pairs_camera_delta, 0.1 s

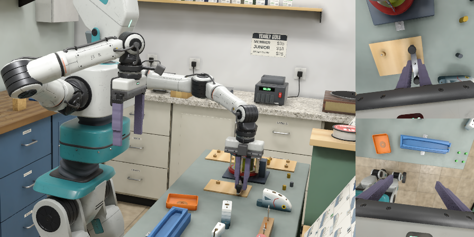R -140 48 1409, -5 97 23, -33 20 -92, 128. L 222 235 1753, -5 97 23, 95 12 -28, 17. Base. Camera 654, 5 -97 -23

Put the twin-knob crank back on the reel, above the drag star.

L: position x=+2 y=-14 z=-3 rotation rx=+0.0 ry=+0.0 rz=-0.1 grip=-9 | base forward=+0 left=+0 turn_left=+0.0
